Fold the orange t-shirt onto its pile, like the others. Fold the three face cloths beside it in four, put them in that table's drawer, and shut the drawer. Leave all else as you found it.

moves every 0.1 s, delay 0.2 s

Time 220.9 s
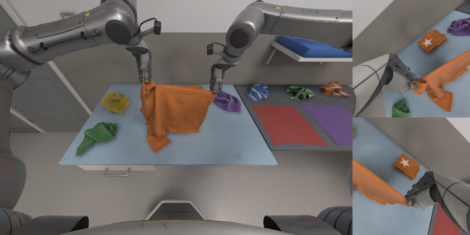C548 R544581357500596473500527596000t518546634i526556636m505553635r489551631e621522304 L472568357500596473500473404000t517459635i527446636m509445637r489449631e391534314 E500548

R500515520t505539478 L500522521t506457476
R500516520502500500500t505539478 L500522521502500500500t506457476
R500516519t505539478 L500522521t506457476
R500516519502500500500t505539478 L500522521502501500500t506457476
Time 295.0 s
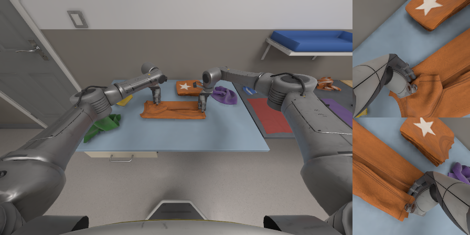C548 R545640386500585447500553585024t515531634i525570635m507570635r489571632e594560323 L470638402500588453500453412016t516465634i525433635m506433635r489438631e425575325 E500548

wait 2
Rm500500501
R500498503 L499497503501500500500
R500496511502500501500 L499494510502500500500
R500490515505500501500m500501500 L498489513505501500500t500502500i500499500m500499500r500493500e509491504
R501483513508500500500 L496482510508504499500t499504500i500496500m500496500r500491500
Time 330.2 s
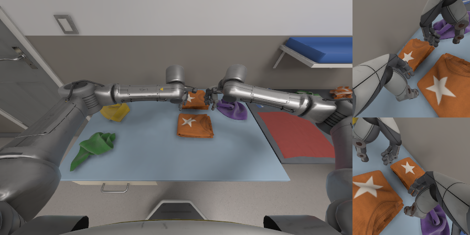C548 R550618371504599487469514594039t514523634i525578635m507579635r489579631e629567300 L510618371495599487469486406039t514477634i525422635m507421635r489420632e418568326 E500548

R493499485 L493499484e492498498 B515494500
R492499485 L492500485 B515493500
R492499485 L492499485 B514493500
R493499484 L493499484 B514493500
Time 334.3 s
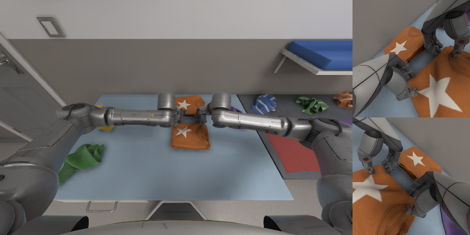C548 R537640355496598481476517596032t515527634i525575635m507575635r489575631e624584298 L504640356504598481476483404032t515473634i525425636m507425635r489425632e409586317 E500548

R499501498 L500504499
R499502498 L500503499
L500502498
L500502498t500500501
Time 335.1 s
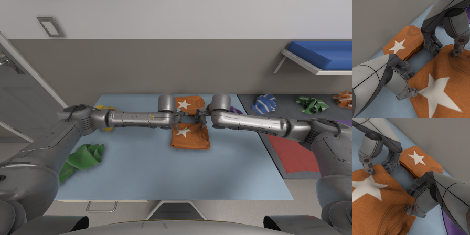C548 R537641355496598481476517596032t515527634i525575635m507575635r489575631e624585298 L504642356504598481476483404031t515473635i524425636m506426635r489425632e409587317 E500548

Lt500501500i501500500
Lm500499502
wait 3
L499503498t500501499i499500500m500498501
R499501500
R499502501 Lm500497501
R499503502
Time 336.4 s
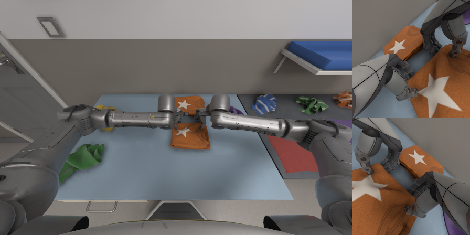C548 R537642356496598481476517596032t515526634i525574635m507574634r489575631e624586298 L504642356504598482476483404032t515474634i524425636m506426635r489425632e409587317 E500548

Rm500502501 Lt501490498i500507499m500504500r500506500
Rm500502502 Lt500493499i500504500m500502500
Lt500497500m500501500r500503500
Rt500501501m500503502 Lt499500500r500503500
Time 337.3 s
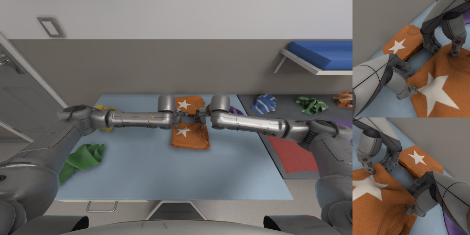C548 R537642356496598482476517596031t515526635i525575635m506573635r489575631e624586298 L504642356504598481476483404022t516468633i525431635m506430634r489434632e409587317 E500548

R501502496t501505500i500496500m500496501r500495500 L499502496t504467485i498518493m500510497r500502500
R501502496t501504500i500496500m500496501r500495500 Lt502474488m499508498r500503500
R501502496t501504500i500496500r500495500 L499502497t502474487i497517493m499509497r500503500
R500503496t501505500i500495500m500495500r500495500 L499502496t502474487i497519493m499510497r500504500
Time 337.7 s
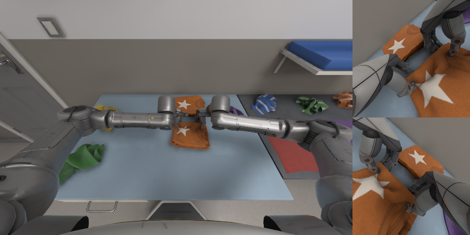C548 R537642355496598482476517596021t515532634i525570635m506568635r489569631e624586297 L504643355504598481476483404002t518455630i525438633m507436633r489435632e409588317 E500548

R500503496t501505500i500495500m500495500r500495500 L499502496t503473486i497520492m500511496r500504500
R500502495t501505500i500495500m500495500r500495500 L499502496t503473486i498521492
R500503495t501506500i500494500m500495500r500495500 L499503496t503471485i497521491m500511496r500503499
R500503496t501506500i500494500m500494500r500495500 L499503496t503471485i497522491m500511496r500503499
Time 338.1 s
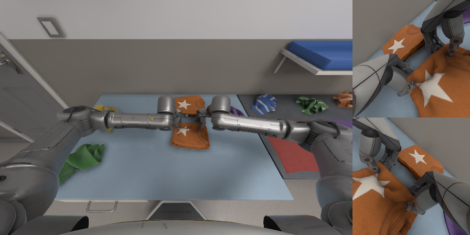C548 R537642355496598481476517596014t516535635i525566636m506563635r489563631e624586297 L504643355504598481476483404001t518454630i524438634m506437634r489438632e408588317 E500548

R500503496t500502500i500493500m500494500r500495500 L499502496t503471484m499512495
R500503496t500501499i500492499m500493499r500494500 Lt503470484i495523490m499513495r500503500
Ri500492499m500492499r500494500 Lt503470484r500503500
Ri499492498m500492499 L499503498t503470484i492520491
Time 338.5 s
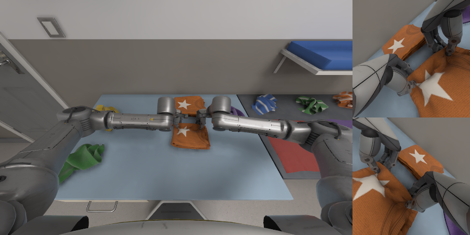C548 R537642354496598481476517596007t516537635i525561636m507559637r489557632e625586297 L504643354504598481476483404000t518454631i529439635m507437635r489441631e408588317 E500548

Rt502520494i497490496m499495497 Lt503469484m500513495
Rt505536486i495483492m499491494 Lt503470484i493522490r500502500
Rt507547477i494478488m499488492 Lt503470484i501525489
Rt506545477m499487492 L499502499t503470483m500512494
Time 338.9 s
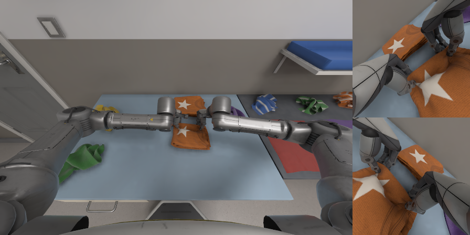C548 R537642353496598481476517596003t516536635i525554636m507555637r489552632e625586297 L504643353504598481476483404000t518453631i519437635m506439635r489444631e408588317 E500548

Rt506544477m497486492 Lt503470484m500513494
R500504499t506544477i494477488m495485492 L499503499t503470484
Rt506544477 Lt503470483m499513494
R500503498t506544477 Lt503470483i496525488r500501500
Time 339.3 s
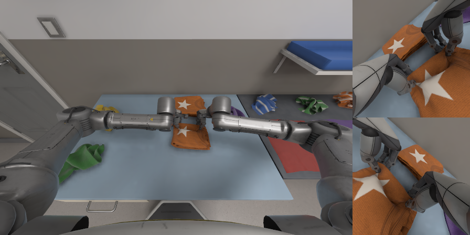C548 R537642353496598481476517596001t517539635i526555636m505557637r489552632e625586297 L504643353504598481476483404000t518453631i525438636m507439635r489444632e408588317 E500548

Rt506543477 Lt503470483m499514494
Rt506543477i494475487 Lt503470483
Rt506543477 Lt503470483
Rt506543477 Lt504469483r500501499
Rt506543477 Lt504469483
Rt506543477 Lt504469483
Rt506543477 Lt504469483
Rt506543477 Lt504469483
Rt506543477 Lt504469483
Rt506543477 Lt504469483r500501500
Rt506543477 Lt504469483
Rt506543477 Lt504469483
Rt506543477 Lt504469483
Rt506543477 Lt504469483i495526488
Rt506543477 Lt504469483
Rt506543477 Lt504469483
Rt506543477 Lt504469483
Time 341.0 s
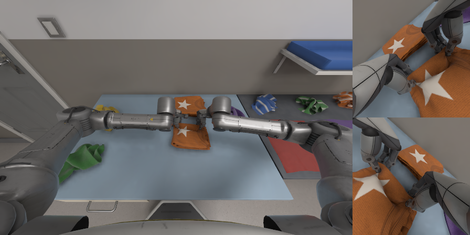C548 R537642353496598481476517596000t517540635i525556636m502556636r489550631e625586297 L504642354504598481476483404000t518452631i526438636m507439636r489445632e408588317 E500548

Rt506543477 Lt504469482m499515493
Rt506543477 Lt504469482r500501500
Rt506543477 Lt504469482
Rt506543477 Lt504469482
Rt506543477 Lt504469482
Rt506543477 Lt504469482
Rt506543477 Lt504469482
Rt506543477 Lt504469482
Rt506543477 Lt504469482
Rt506543477 Lt504469482
Rt506543477 Lt504469482
Rt506543477 Lt504469482
Rt506543477 Lt504469482
Rt506543477 Lt504469482
Rt506543477 Lt504469482
Rt506543477 Lt504469482
Rt506543477 Lt504469482
Rt506543477 Lt504469482
Rt506543477 Lt504469482
Rt506543477 Lt504469482
R500502499t506543477 L499501499t504469482
R500497499t506543477 L499497499t504469482
R500492499t506543477 L499491499t504469482
R500486500t506543477 L499485500t504468482
R500481500t506543477 L499480500t504468482
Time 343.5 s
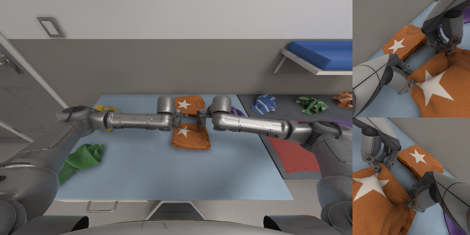C548 R537641353496598481476518596000t517540635i525556636m502556636r489550631e625585296 L504641353504598481476483404000t518452631i526439636m508439636r489446632e408587317 E500548

R500479500t506543477 L499479500t504468482
R501481500t506543477 L500481500t504468482
R500485500t506543477 L500485500t504468482
R500490500t506543477 L500490500t504468482r500501500
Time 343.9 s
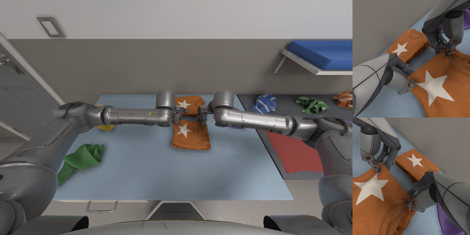C548 R538634353496598481476517596000t517540635i525556636m502556636r489550631e626582298 L504634353504598481476483404000t518452631i526439636m508439636r489446632e408584318 E500548

Rt506543477 Lt504468482
Rt506543477 Lt504468482
R499499499t506543477 L499499499t504468482i494526488
Rt506543477 Lt504468482
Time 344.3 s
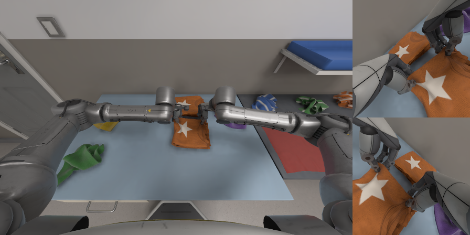C548 R538631354496598481476517596000t517540635i525556636m502556636r489550631e626580298 L504631354504598481476483404000t518452631i526439636m508439636r489446632e408582319 E500548

Rt506543477 Lt504468482
Rt506543477 Lt504468482r500501499
Rt506543477 Lt504468482
Rt506543477 Lt504468482
R500498503t506543477 L500498503t504468482
R501497509t506543477 L500497509t504468482
R502495516t506543477 L501495516t504468482
R503494521t506543477 L502494521t504468482e507490506
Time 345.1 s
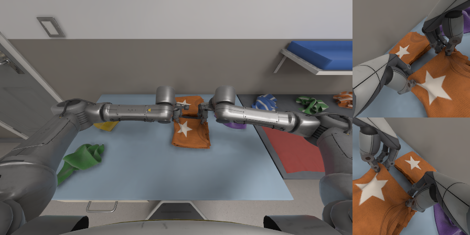C548 R538630356496598481476517596000t517540635i525556636m502556636r489550631e626579299 L504630356504598481476483404000t518452632i527440636m508439636r489447631e408581319 E500548

R502494524t506543477 L503494524t504468482
R502495524t506543477 L502496524t504468482
R503497524t506543477 L502498524t504468482
R502498525t506543477 L502499525t504468482
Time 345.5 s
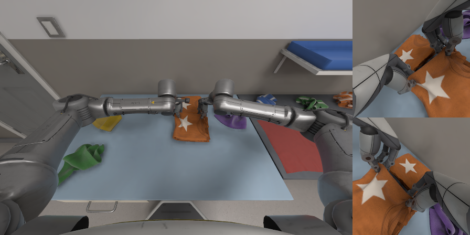C548 R539629365496598481476518596000t517540635i525556636m502556636r489550631e623577302 L505629365504598481476482405000t518452632i527440636m508439636r489447631e412578321 E500548

R502499525t506543477 L502499525t504468482
R502499525t506543477e489495511 L501499525t504468482
R502499524t506543477 L501499525t504468482
R501499525t506543477 L501499525501500500500t504468482
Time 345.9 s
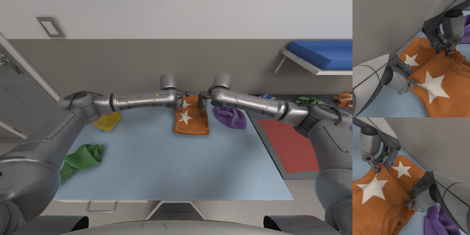C548 R540628375496598481476518595000t517540635i525556636m502556636r489550631e620577305 L506629375504598480476482405000t518452632i527440636m508439636r489447631e415577323 E500548

R501500525t506543477 L501499525t504468482
R501500525t506543477 L501500524t504468482
R501500524502500501500t506543477 L500500524503500499500t504468482
R501500524504500501500t506543477 L499500523504500499500t504468482e511498503
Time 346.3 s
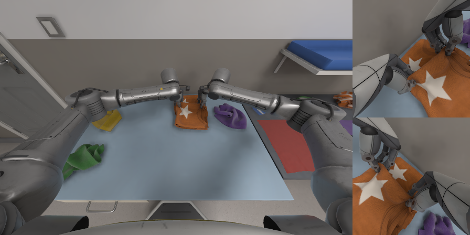C548 R541629386496598480476518595000t517540635i525556636m502556636r489550631e615575309 L507629386504598480476482405000t518452632i527440636m508439636r489447631e421575325 E500548

R500500524505500501500t506543477 L499501523505500499500t504468482e511498503
R500500524506500501500t506543477 L499501523505500499500t504468482
R500501524506500501500t506543477 L499501523506500499500t504468482
R500501524505500501500t506543477 L499501522506500499500t504468482
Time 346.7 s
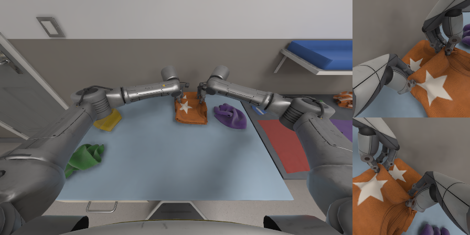C548 R541629397494599485476513596000t517540635i525556636m502556636r489550631e610575312 L507629397505599485476487404000t518452632i527440636m508439636r489447631e425574326 E500548

R500501520504500501500t506542477 L499501519505500499500t504468482
R500501515504500500500t506542477 L499501514t504468482
R499500508t506542477 L499500507502500499500t504468482
Rt506542477 L499499502t504468482
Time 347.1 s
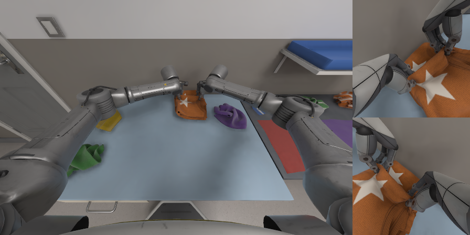C548 R542630407493599491476507597000t517540635i525556636m502556636r489550631e606577315 L507630406506599492475493403000t518452632i527440636m508438636r489447631e429575326 E500548

R500499499t506542477 Lt504468482
Rt506542477 Lt504468482
Rt506542477 Lt504468482
Rt506542477 Lt504468482
Rt506542477 Lt504468482
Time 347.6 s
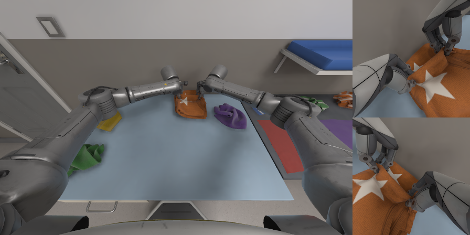C548 R541630408493599492476506597000t517540634i525556636m502556636r489550631e604577315 L507630407507600493475495403000t518452632i527440636m508438636r489447631e430575326 E500548

Rt506542477 Lt504468482
Rt506542477 Lt504468482
Rt506542477 Lt504468482
Rt506542477 Lt504468482
Rt506542477 Lt504468482
Rt506542477 Lt504468482
Rt506542477 Lt504468482
Rt506542477 Lt504468482
Rt506542477 Lt504468482
Rt506542477 Lt504468482
R499499500501500500500t506542477 L499499500501500500500t504468482
R499499502502500500500t506542477 L499499502502500500500t504468482
R499498503504500500500t506542477 L499499503503500500500t504468482
R499498504504500500500t506542477 L499499504504500500500t504468482
R500499504504500500500t506542477 L499498504505500500500t504468482
R499498505505500500500t506542477 L499498504505500499500t504468482
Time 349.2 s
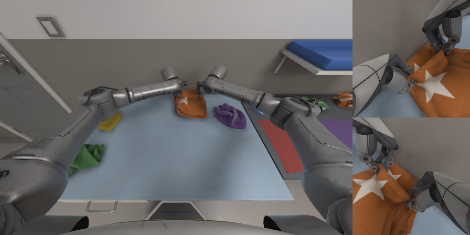C548 R541630410493600496476502597000t517540634i525556636m502556636r489550631e604578315 L507630409507600496475498403000t518452632i527439636m508438636r489447631e430575326 E500548

R499498504505500500500t506542477 L499499504504499499500t504468482
R499498504505500500500t506542477 L499499504504499500500t504468482
R499499504504500500500t506542477 L499499504505500500500t504468482
R499499504504500501500t506542477 L498499504505500500500t504468482
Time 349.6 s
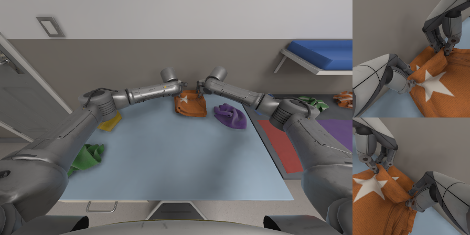C548 R541630412493600501476497597000t517540634i525556636m501556636r489550631e604579315 L507630411507600501476503403000t518452632i527439636m508438636r489447631e430577326 E500548

R499499504505500500500t506542477 L498499504504500500500t504468482
R499499504505501500500t506542477 L499499504504500500500t504468482
R499499504505500500500t506542477e497502501 L499499504505500500500t504468482
R499499504504500500500t506542477 L499499504505500500500t504468482
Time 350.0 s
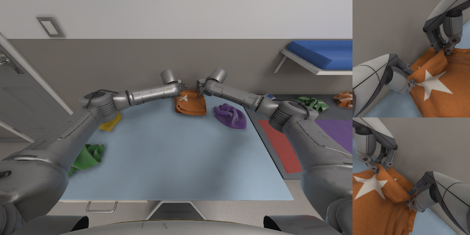C548 R541629415493599509476490597000t517540634i525556636m501556636r489550631e604581314 L507629414507599508476510403000t518452632i527439636m508438636r489447631e430578325 E500548

R499498504504500500500t506542477 L499499504505500499500t504468482
R499499503505500500500t506542477 L499499504505500499500t504468482
R499500504505500500500t506542477 L498499504505500500500t504468482
R499500504505500500500t506542477 L499499504504500500500t504468482
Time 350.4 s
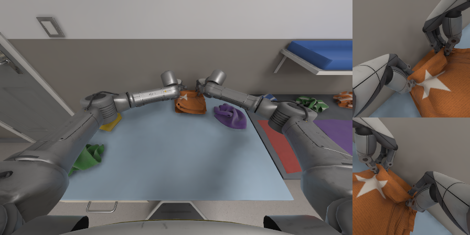C548 R541629417493599514476484596000t517541634i525556636m501556636r489550631e604583313 L507630416508599515476516404000t518452632i527439636m508438636r489447631e429580325 E500548

R500499504505500500500t506542477 L499500504504500500500t504468482
R500499504505500500500t506542477 L499500504505500500500t504468482
R499499504505500500500t506542477 L499499504505500500500t504468482
R499500504505500500500t506542477 L499499504505500500500t504468482e504503500
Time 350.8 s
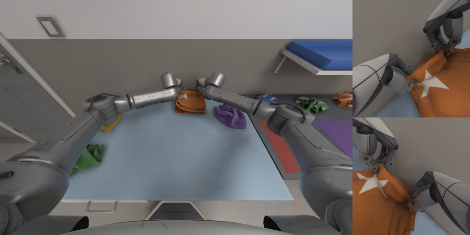C548 R541629419493598521476478595000t517541634i525556636m501556636r489550631e604585313 L507629418507598520476521405000t518452632i527439636m508438636r489447631e430581324 E500548

R499500504505500500500t506542477 L499500504505500500500t504468482e503503499
R499500504505500500500t506542477 L499500504505500500500t504468482r500501500
R499500504505500500500t506542477 L499500504505500499500t504468482
R499500504505500500500t506542477 L499500504505500500500t504468482
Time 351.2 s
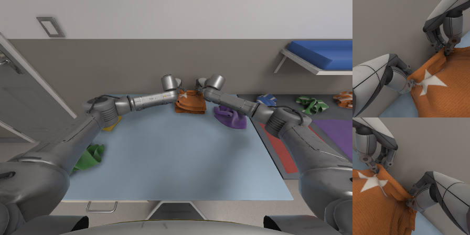C548 R541629421493596527476472593000t517541634i525556636m501556636r489550631e603587312 L506630421507596527476528407000t518452632i527439636m508438636r489447631e430583324 E500548

R500500504505500500500t506542477 L498500504505500500500t504468482
R500500504505500500500t506542477 L499500504505500500500t504468482
R500501504505500500500t506542477 L499500504505500500500t504468482
R499501503505500500500t506542477 L499500504505500500500t504468482
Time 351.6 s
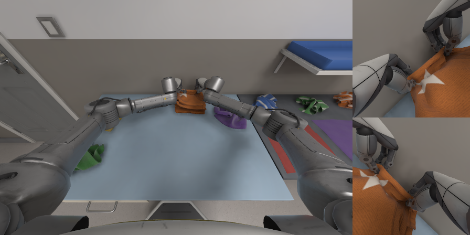C548 R540629424492594534476466591000t517541634i525556636m501556636r489550631e602590311 L506630423507594533476534409000t518452632i527439636m508438636r489447631e430585323 E500548

R499501502504500500500t506542477 L499501503505500500500t504468482
R499501501503500500500t506542477 Lt504468482
R500501501t506541477 L499500500t504468482
Rt506541477 Lt504468482
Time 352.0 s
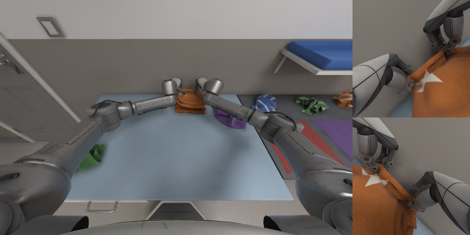C548 R540630426492591540476459588000t517541634i525557636m501556636r489550631e600594310 L506630426507591540476541412000t518452632i527439636m508438636r489447631e431589322 E500548

Rt506541477 Lt504468482
Rt506541477 Lt504468482
Rt506541478 Lt504468482
Rt505540478i494475487 Lt504468482
R500502500t503530486i496483492m504491495r500505500 L499501500t502478489i494518492m498511495r500496500
R500504501t500509496i499501499m505504498r500513501 L498502500t499499499i497504497m498501498r500491500
Rt499493500i499513500m503510499r500517501 Lt497514502i498494499m498494499r500486501
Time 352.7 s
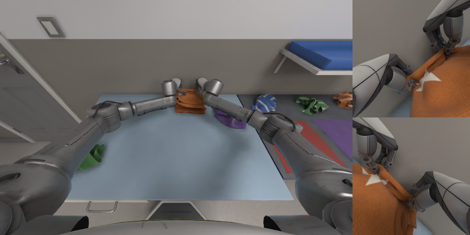C548 R540630426492591541476459588000t517541634i525557636m502556636r489550631e600595310 L506630426507591541476541412000t518452632i527439636m508438636r489447631e431588322 E500548

Rt498489500i497513499m502511498r500511500 Lt497516503i499493499m499493499r500491499
Rt498486501i497510498m501509499r500508500 Lt497518503i499492499m500493499r500492500
R500501499t497486502i499503499m501504500 Lt497516503i500496500m500497500
Rt498487502r500503500 Lt497516502
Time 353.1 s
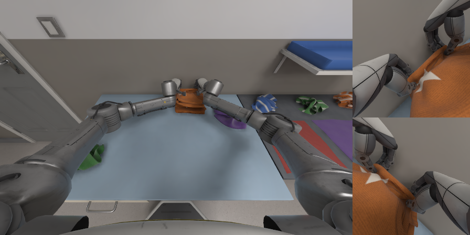C548 R540631427492591541476459588014t517539632i525569635m506568635r489566631e600595310 L506630426507591541476541412012t517460633i525432635m506432635r488434631e431589322 E500548

Rt498492502i500501500m500501500r500500499 Lt497515502m500501500
Rt500504499i500497499m500499499r500498500 Lt497515502i500501500m500501500
Rt501514497i499493498m500496499 Lt498509502r500501500
Rt502522493i499488497m500493498 Lt500497500i499504499m500502499r500504500
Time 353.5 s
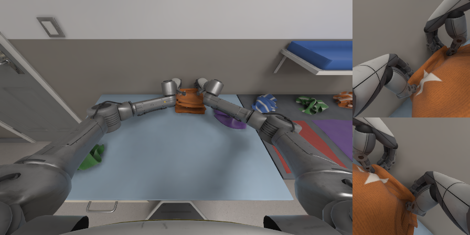C548 R540630427492591541476458588017t516537632i524570635m507570635r489568631e600595310 L506630426507591541476541412018t516465633i525431635m506431635r488431632e431589322 E500548

Rt501520492i499489496 Lt501488497i499508498m500504499
Rt500511496i500493498m500496499r500498500 Lt501484495i499510497m500505498
Rt499504499i500496499m500498500r500497500 Lt500488496i499507498r500502500
Rt499500500i500498500m500499500 Lt499497500i500502500m500502500r500502500
